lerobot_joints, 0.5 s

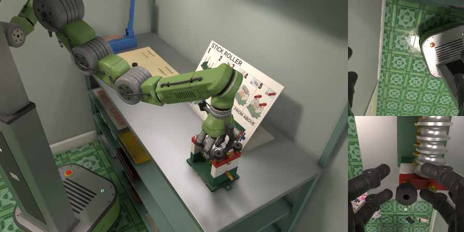R joints 90 38 19 60 111 159 48, 80 -754 159, 0 -1 -100, 88 -47 0, 37, tips 18 -27 146, 18 26 147, -18 26 147, -18 -27 146. L joints 10 -38 94 62 74 -164 131, 418 256 161, 0 0 -100, -38 -92 0, 126, tips 18 74 147, 18 -74 147, -18 -74 147, -18 74 147. Torso joints 711. Base. Camera -535 -936 809, 68 36 -63, 48 -88 2
{"right_j1.pos": 90.2, "right_j2.pos": 38.3, "right_j3.pos": 19.2, "right_j4.pos": 59.6, "right_j5.pos": 110.8, "right_j6.pos": 158.5, "right_j7.pos": 48.5, "right_grip.pos": 29, "right_thumb_x.pos": 18.3, "right_thumb_y.pos": -26.6, "right_thumb_z.pos": 146.3, "right_index_x.pos": 18.4, "right_index_y.pos": 26.4, "right_index_z.pos": 146.7, "right_middle_x.pos": -18.4, "right_middle_y.pos": 26.0, "right_middle_z.pos": 146.7, "right_ring_x.pos": -18.4, "right_ring_y.pos": -26.5, "right_ring_z.pos": 146.4, "left_j1.pos": 10.2, "left_j2.pos": -38.1, "left_j3.pos": 94.4, "left_j4.pos": 61.5, "left_j5.pos": 73.8, "left_j6.pos": -163.5, "left_j7.pos": 131.2, "left_grip.pos": 100, "left_thumb_x.pos": 18.4, "left_thumb_y.pos": 74.0, "left_thumb_z.pos": 146.6, "left_index_x.pos": 18.4, "left_index_y.pos": -74.1, "left_index_z.pos": 146.5, "left_middle_x.pos": -18.4, "left_middle_y.pos": -74.1, "left_middle_z.pos": 146.5, "left_ring_x.pos": -18.4, "left_ring_y.pos": 74.1, "left_ring_z.pos": 146.5, "t1.pos": 710.8, "forward.pos": 0.0, "left.pos": 0.0, "turn_left.pos": 0.0}

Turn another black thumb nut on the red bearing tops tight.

{"right_j1.pos": 92.2, "right_j2.pos": 34.2, "right_j3.pos": 31.6, "right_j4.pos": 47.9, "right_j5.pos": 118.2, "right_j6.pos": 150.1, "right_j7.pos": -11.7, "right_grip.pos": 29, "right_thumb_x.pos": 18.3, "right_thumb_y.pos": -26.9, "right_thumb_z.pos": 146.2, "right_index_x.pos": 18.4, "right_index_y.pos": 26.1, "right_index_z.pos": 146.7, "right_middle_x.pos": -18.4, "right_middle_y.pos": 25.7, "right_middle_z.pos": 146.6, "right_ring_x.pos": -18.4, "right_ring_y.pos": -25.8, "right_ring_z.pos": 146.8, "left_j1.pos": 10.2, "left_j2.pos": -38.1, "left_j3.pos": 94.5, "left_j4.pos": 61.5, "left_j5.pos": 73.9, "left_j6.pos": -163.5, "left_j7.pos": 131.2, "left_grip.pos": 100, "left_thumb_x.pos": 18.4, "left_thumb_y.pos": 74.0, "left_thumb_z.pos": 146.6, "left_index_x.pos": 18.4, "left_index_y.pos": -74.1, "left_index_z.pos": 146.5, "left_middle_x.pos": -18.4, "left_middle_y.pos": -74.1, "left_middle_z.pos": 146.5, "left_ring_x.pos": -18.4, "left_ring_y.pos": 74.1, "left_ring_z.pos": 146.5, "t1.pos": 710.7, "forward.pos": 0.1, "left.pos": 0.0, "turn_left.pos": 0.0}
